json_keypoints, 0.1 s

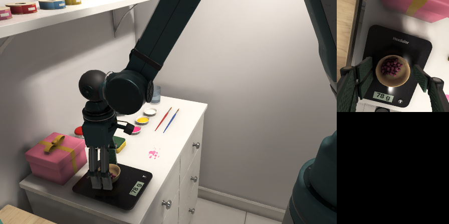R 698 90 856, 0 0 -100, 26 -97 0, 100. Camera 279 616 1441, 32 -81 -49, -93 -37 0
{"arm": {"points": [697.3, 90.1, 975.8, 681.9, 148.1, 855.7, 713.4, 32.1, 855.8]}}

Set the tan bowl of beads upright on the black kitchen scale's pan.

{"arm": {"points": [694.4, 90.0, 997.8, 674.2, 164.4, 877.8, 714.7, 15.5, 877.8]}}
